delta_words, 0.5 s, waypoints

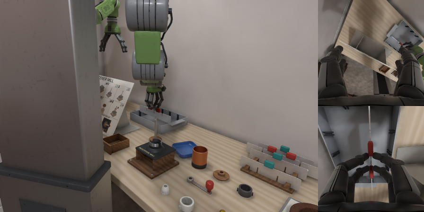R -19 369 1167, 1 100 1, -74 1 -67, 5, tips 18 -11 145, 18 11 145, -18 11 146, -18 -10 146. L -275 59 1314, 0 100 0, 97 0 -24, 126, tips 18 74 147, 18 -74 147, -18 -74 147, -18 74 147. Base. Camera 475, 1 30 95, 100 -2 0

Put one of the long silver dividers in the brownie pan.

R down 12 tipnear 1 close 5t500523487i500466479m500466478r500535478 L right 0 tipaway 0 B500500500
